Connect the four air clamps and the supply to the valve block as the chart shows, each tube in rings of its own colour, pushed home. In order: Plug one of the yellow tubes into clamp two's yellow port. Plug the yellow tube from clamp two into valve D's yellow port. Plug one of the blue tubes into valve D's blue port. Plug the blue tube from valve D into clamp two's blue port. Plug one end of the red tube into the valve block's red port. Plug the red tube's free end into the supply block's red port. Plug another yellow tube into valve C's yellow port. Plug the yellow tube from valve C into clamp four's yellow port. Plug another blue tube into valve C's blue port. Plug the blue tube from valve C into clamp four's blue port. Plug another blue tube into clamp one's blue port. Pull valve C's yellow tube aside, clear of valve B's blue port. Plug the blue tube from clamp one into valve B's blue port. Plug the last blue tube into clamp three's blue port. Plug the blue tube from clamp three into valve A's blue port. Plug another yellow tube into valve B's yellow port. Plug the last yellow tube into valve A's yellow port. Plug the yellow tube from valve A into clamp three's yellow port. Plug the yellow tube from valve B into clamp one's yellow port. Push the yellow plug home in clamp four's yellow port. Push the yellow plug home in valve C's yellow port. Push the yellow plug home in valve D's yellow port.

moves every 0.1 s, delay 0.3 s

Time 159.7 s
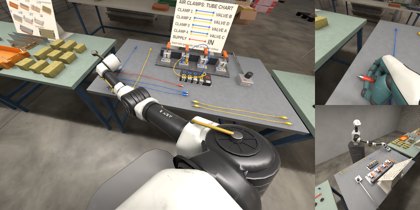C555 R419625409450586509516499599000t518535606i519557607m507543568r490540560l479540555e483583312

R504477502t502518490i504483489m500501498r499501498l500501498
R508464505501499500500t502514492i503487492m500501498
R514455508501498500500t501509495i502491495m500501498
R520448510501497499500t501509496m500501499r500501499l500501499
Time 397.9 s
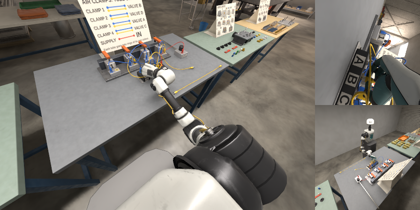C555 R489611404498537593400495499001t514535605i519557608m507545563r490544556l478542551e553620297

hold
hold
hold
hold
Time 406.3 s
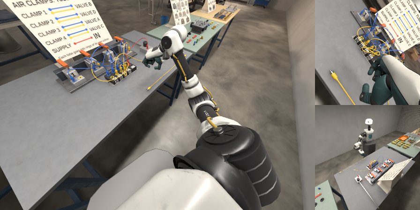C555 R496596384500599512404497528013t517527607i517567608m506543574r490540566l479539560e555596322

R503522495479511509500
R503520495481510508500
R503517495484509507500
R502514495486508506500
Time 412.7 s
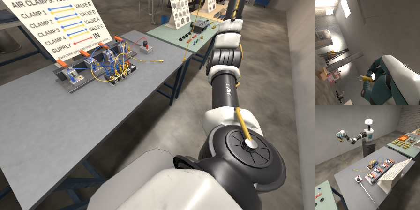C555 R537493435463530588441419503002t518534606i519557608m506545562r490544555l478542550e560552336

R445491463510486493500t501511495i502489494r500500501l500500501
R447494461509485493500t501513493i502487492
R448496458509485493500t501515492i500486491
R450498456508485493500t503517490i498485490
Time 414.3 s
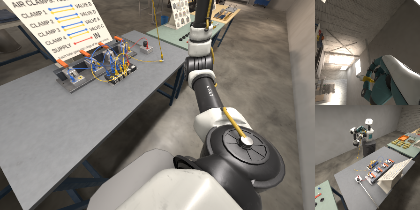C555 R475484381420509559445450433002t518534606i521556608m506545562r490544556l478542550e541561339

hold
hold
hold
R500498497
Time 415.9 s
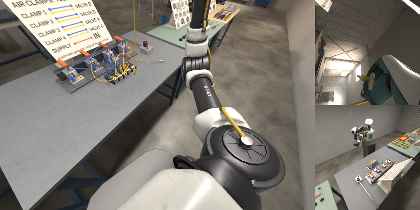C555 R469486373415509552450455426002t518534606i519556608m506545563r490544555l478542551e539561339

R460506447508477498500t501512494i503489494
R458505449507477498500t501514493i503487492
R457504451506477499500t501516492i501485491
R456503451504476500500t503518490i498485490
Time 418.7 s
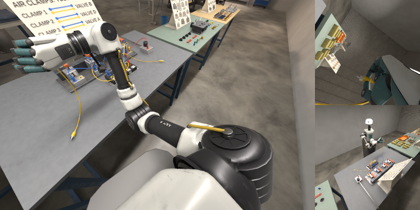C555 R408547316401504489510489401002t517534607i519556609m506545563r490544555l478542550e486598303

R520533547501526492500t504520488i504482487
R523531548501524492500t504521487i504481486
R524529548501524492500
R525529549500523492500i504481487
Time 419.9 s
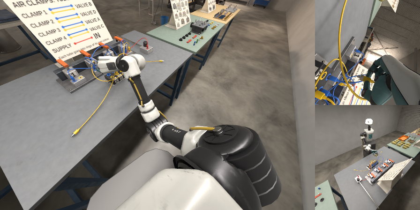C555 R431590379446533578417499444001t517535606i519556608m506545563r490544555l478542551e507615298

R496521504
R498514501499502499500t502518489i503483488
Rt502514493i503486492m500500499l500500499
Rt501510495i501490494
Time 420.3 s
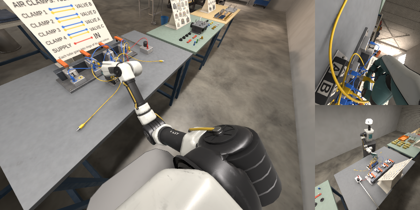C555 R431602387461538584409500458001t517535606i519556608m506545563r490544555l478542551e504616295

hold
R499498498l501500500
hold
hold
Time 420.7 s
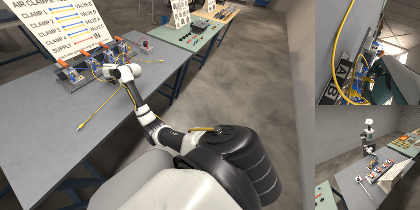C555 R431605387462539584409500459002t517534607i518556608m506545562r490544555l478542550e504616294

R500499499500500503500
R499500499500500505500
R500502499501500504500
R499503498501500503500
R500505498
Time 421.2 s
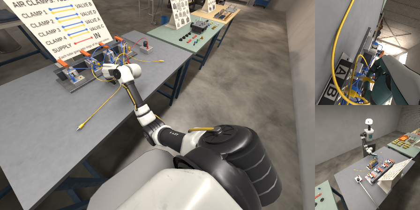C555 R431605387461538584409499459002t517534607i518556608m506545562r490544555l478542550e504616294

R499506498500500501500
R500506499
R500506499
R500507499
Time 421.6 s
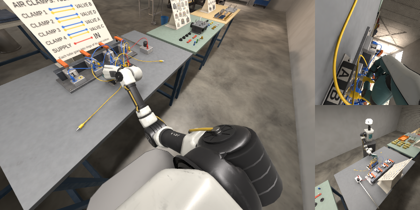C555 R431607387460536584409495459002t517534607i518556608m506545562r490544555l478542550e506618293

R500510498t502512494i502489494m500500501l500500501
R500511498t503514493i503487492
R500512499t504515492i503485491
Rt505517491i504483490
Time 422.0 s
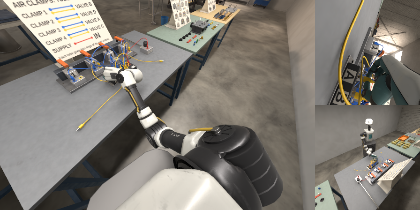C555 R430609387459536584409494459002t516534606i518556608m506545562r490544555l478542550e506619293

Rt505519489i504482488
Rt505521488i504481487
Rt506521488
hold
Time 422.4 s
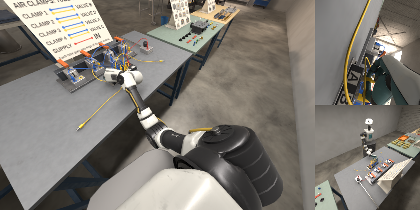C555 R430611388459535584409494459001t515535606i519556608m506545563r490544555l478542551e507619293

R499502499
R499499499
R499497499
R499496499
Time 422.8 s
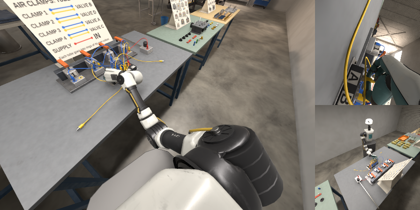C555 R430611388459535584409494459001t515535606i519556608m506545563r490544555l478542551e507619293

hold
R500497498t504519489i503483489
Rt503514492i502486492m500500499l500500499
Rt503511494i502489494
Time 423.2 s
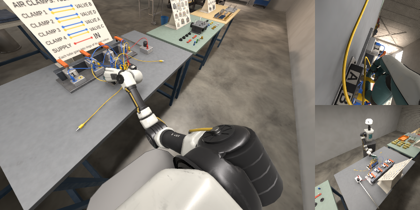C555 R430611387460536584409494459001t516535606i519556608m506545563r490544555l478542551e507619292

Rt502507496i501493496
Rt500502499i499497498m500500501l500500501
Rt499499500i498501499m500500501
Rt499496501i499503499
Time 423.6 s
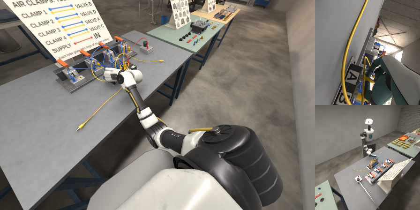C555 R431611387459536584409494459002t517534607i521556609m506545562r490544555l478542550e507619292

Rt499495501i499506499r500500501
Rt500492499i498510499m500499505r500499502l501499503
Rt501496500i498508500m500499506r500498506l501498505
Rt501499499i499504500m500500506r500497507l501499503
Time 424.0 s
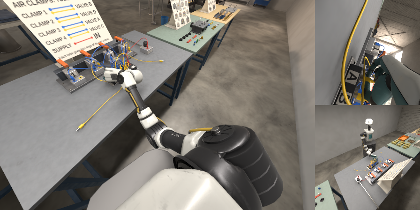C555 R431611387459536584409494459005t517532607i520558608m506545563r490544555l477542551e507619292

R500498498i499500500m500500506r500499504l501498503
R501496495m500499505r500500503l501499503
R503494491m500499504r500500502l501499503
R506492486r500499503l500500502
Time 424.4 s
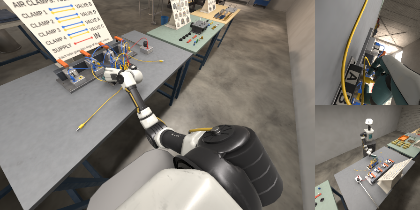C555 R431611387459536584409494459015t517526607i518567608m506544568r490541561l478540555e507619292

R508491482r500500502l500500502
R510489476r500500502
R512486471
R514485468
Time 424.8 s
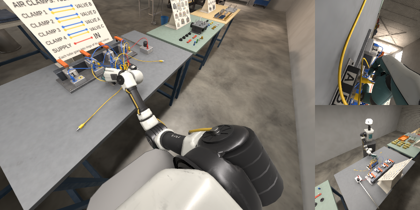C555 R432609384460536584409494459013t517527606i517567608m506543574r490541564l479539558e507620290

R514485470498500500500
R509485480493501502500
R503484491487503503500
R501482498481505504500
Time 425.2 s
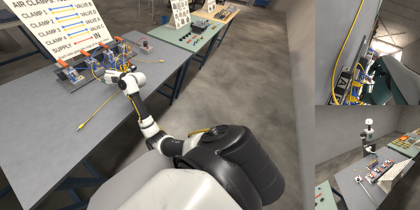C555 R437604373460536584409494459013t517527606i517567608m506543574r490541566l479539559e508624282

R502481500478507505500
R504479501475508506500
R504478501475509507500
R504477500475509507500
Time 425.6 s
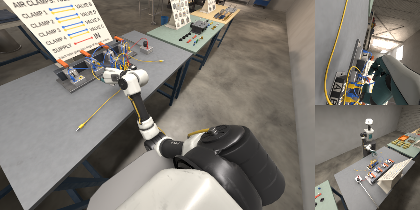C555 R440599368461548578408484464013t517527606i517567608m506543574r490541566l479539559e506623282

R503479499476509506500
R503481498479508505500
R504484498482508504500
R504486497485507504500
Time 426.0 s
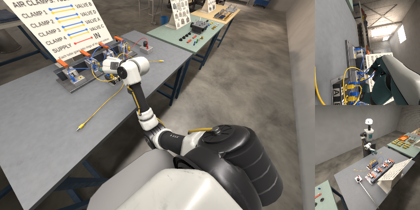C555 R442592368464570561407466485013t517527606i517567608m506543574r490541566l479539559e504618292

R504488497488505503500
R502492497
R500496498498501500500
hold
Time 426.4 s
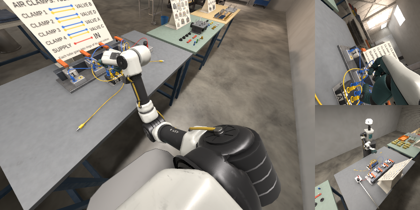C555 R443586367465582544409458506013t517527606i517567608m506543574r490541566l479539559e503614298

hold
hold
hold
hold
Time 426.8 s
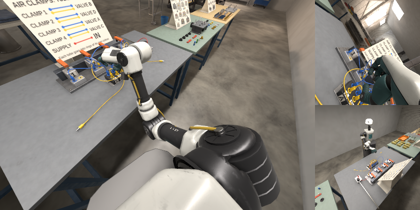C555 R444584367465584540410458510013t517527606i517567608m506543574r490541566l479539559e503613300

R500499499
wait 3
B497501505
B489504519
B479507537
B470510552
B465512562
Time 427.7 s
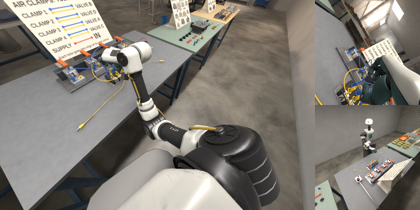C555 R444585367465585540410458510013t517527606i517567608m506543574r490541566l479539559e504613299

B463513565
B464512562
B470510552
B479507537
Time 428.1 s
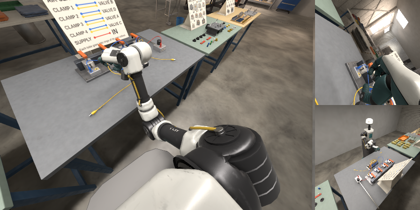C555 R444584366465584540410458510013t517527606i517567608m506543574r490541566l479539559e503613299

B490503518
hold
hold
hold
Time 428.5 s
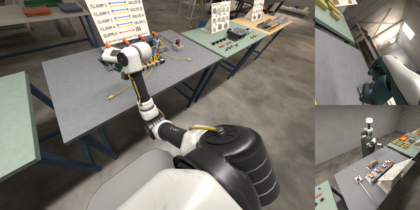C555 R444584368465584541410458510013t517527606i517567608m506543574r490541566l479539559e504613302

hold
hold
hold
hold
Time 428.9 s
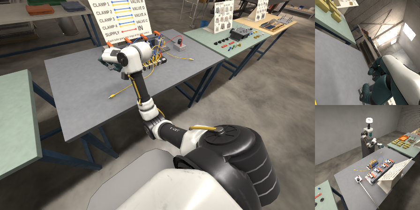C555 R444585367465585540410458510013t517527606i517567608m506543574r490541566l479539559e504613299

hold
R503501494495502501500
R506505488489505502500
R508509483484507502500
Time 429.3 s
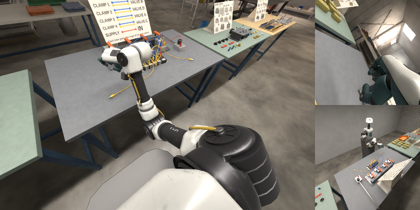C555 R444584367465584540410458510013t517527606i517567608m506543574r490541566l479539559e503613300

R508512482480508502500
R508518482477509502500
R508525483474511501500
R507531486474512500500
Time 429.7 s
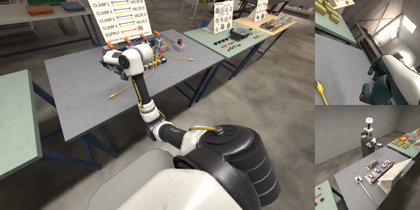C555 R446587363465589531412458521013t517527606i517567608m506543574r490541566l479539559e505614298

R505532490474511500500
R502532496475510499500
R499528502478510499500
R497523507481509499500
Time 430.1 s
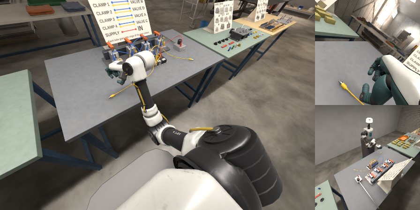C555 R449598355465594503418468547013t517527606i517567608m506543574r490541566l479539559e509618295

R495518510483508499500
R495512511486507499500
R495509510489505500500
R497504506494503500500
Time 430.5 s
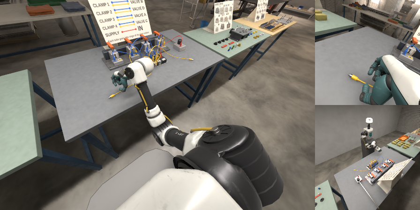C555 R449610355465591477426488566013t517527606i517567608m506543574r490541566l479539559e514620296

hold
hold
hold
R492501492
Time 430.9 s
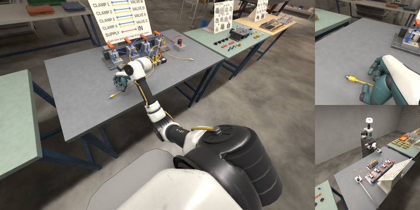C555 R447615359464586464431500572013t517527606i517567608m506543574r490541566l479539559e514617299

R485505486
R480509482501499500500
R480512482
R486515486
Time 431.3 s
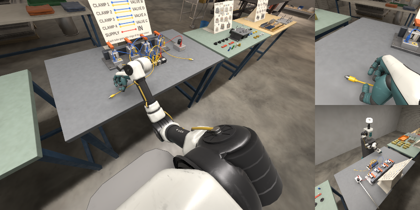C555 R446615358463586465431500572013t517527606i517567608m506543574r490541566l479539559e513618298

R492516492t500505500i500495500
R497514497
R499510498i500495500
R500504498i500495500
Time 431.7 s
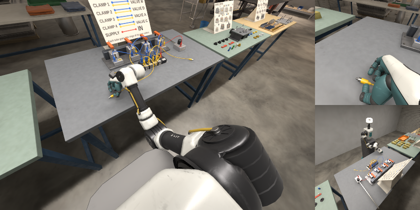C555 R439621352464586465430500572013t517527606i517567608m506543574r490541566l479539559e506619290

Rt500501500i500495500
Rt500501500i501495500
Rt500503500i500499500
R500501499t501506497i502493496m500500499r500500499l500500499
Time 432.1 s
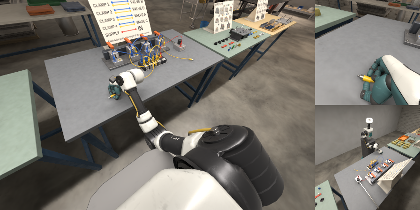C555 R438625351464586465430500572005t517532606i518561608m506543574r490541566l479539559e506621288

Rt502514493i503487492m500500497r500500497l500500497
Rt502519489i504481488l501500497
Rm500500497r500500497
R500499498m500500497r500500497l501501497
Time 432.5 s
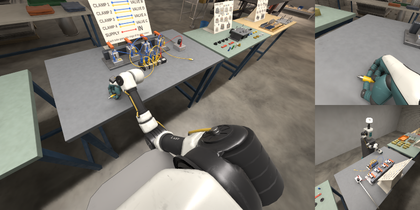C555 R438625351464587465430499572002t518534606i519558608m506543574r490541566l479539559e506621288

R500494498t502519489m500500497
R499486499501499500500m500500497r500500497
R499475497503495501500t502516491i504484490m500500497r500500497l500500498
R500469494506490502500t501511494i503488493m500500497l500500498
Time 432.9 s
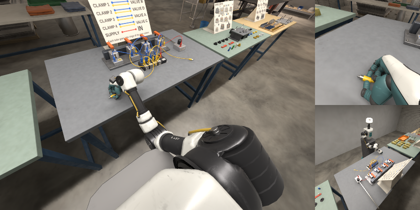C555 R438625351464587465430499572001t518535606i519557607m507544570r490541562l479539556e506621288

R501470491509485503500t501508496i502491496m500500497r500501497l500500498
R501473490512481503500m500500497l500501498
R501476491514479503500m500501498
R502478494516478504500i501491495r499501499
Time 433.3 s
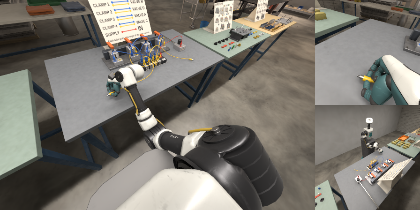C555 R438617350465588467426496567000t518535606i518557607m507544566r491541559l479540553e505619290

R504478499517478504500
R506478504518479504500r499501499l500501500
R508476511520480504500r500501499
R510475516521481504500t501510495i502490494
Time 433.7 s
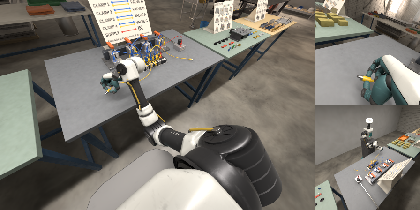C555 R439608348469592475410481540001t518534606i519557608m507544563r490542557l479541551e505617295

R512473522520482504500t501512494i503488493
R513474525519483504500t501514492i503486491
R514475526517485504500t501516491i503485490
R514477525515486504500t502518490i504483489
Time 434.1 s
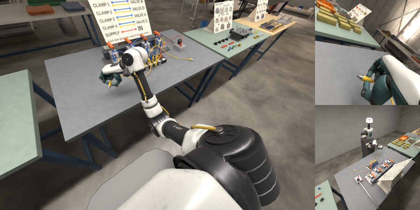C555 R442599353469595493405470506001t518534606i518557608m507545563r490543556l478542551e510612305

R513480523512488504500t503519489i504482488
R512483520510490504500
R508488513506493503500
Rt502516491i504484490m500501499
